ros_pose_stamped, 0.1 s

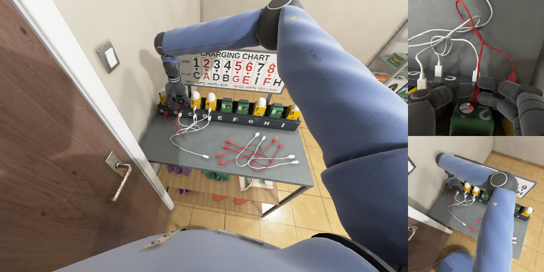R 828 174 98, -1 0 -100, 5 100 0, 4, tips 0 -15 158, 15 11 159, -15 13 160. Base. Camera 134 1 713, 62 2 -79, 3 -100 0
pose: {position: {x: 0.8285, y: 0.1743, z: 0.0983}, orientation: {x: -0.025, y: -1.000, z: 0.001, w: 0.004}}
gripper: {position: 0.0045}
thumb: {thumb_x: 0.0000, thumb_y: -0.0150, thumb_z: 0.1583}
index: {index_x: 0.0152, index_y: 0.0107, index_z: 0.1590}
middle: {middle_x: -0.0152, middle_y: 0.0132, middle_z: 0.1601}
base: {forward: 0.0000, left: 0.0000, turn_left: 0.000}

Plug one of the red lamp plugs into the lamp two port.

pose: {position: {x: 0.8289, y: 0.1743, z: 0.0986}, orientation: {x: -0.025, y: -1.000, z: 0.001, w: 0.005}}
gripper: {position: 0.0000}
thumb: {thumb_x: 0.0000, thumb_y: -0.0001, thumb_z: 0.1487}
index: {index_x: 0.0152, index_y: -0.0003, index_z: 0.1528}
middle: {middle_x: -0.0152, middle_y: -0.0005, middle_z: 0.1527}
base: {forward: -0.0001, left: 0.0000, turn_left: 0.000}
